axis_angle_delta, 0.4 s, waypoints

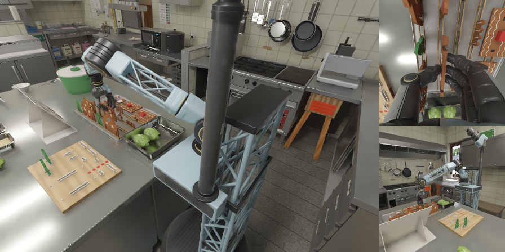R 892 19 135, 1 -10 -99, 2 -99 10, 3, tips 0 -11 175, 30 15 179, 0 15 179, -30 15 179. Base. Camera -263 559 794, 51 -64 -57, -77 -64 3

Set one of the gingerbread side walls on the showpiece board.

position: -0.5 0.6 10.9; rotation: 0.05 0.37 0.93 1.6; gripper: 0.0; thumb: 0.0 1.1 -0.4; index: 0.0 -0.8 -0.3; middle: 0.0 -0.7 -0.3; ring: 0.0 -0.8 -0.3
base: 0.0 0.0 0.0
